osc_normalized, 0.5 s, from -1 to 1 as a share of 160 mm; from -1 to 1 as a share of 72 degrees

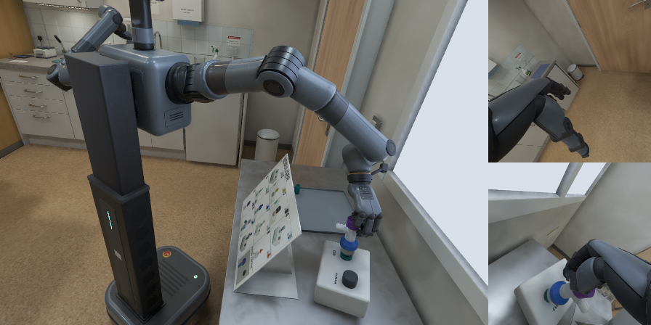R 171 -771 1010, -2 -6 -100, -79 -62 6, 0, tips 19 51 116, 24 58 124, 6 52 120, -14 43 55. L 342 493 1264, 0 0 -100, -100 0 0, 96, tips 17 13 122, 29 -106 123, 6 -107 125, -18 -107 121. Base. Camera -500 -783 1526, 72 47 -50, 59 -81 8

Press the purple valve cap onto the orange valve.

[0.002, -0.006, 0.005, 0.000, 0.000, 0.000, 0.94, -0.021, -0.110, 0.050, 0.006, 0.035, 0.031, 0.000, 0.059, 0.028, 0.006, -0.023, 0.081, 0.000, 0.003, -0.001, 0.000, 0.000, 0.000, -1.00, 0.000, 0.000, 0.000, 0.000, 0.000, 0.000, 0.000, 0.000, 0.000, 0.000, 0.000, 0.000, 0.001, 0.000, 0.002]
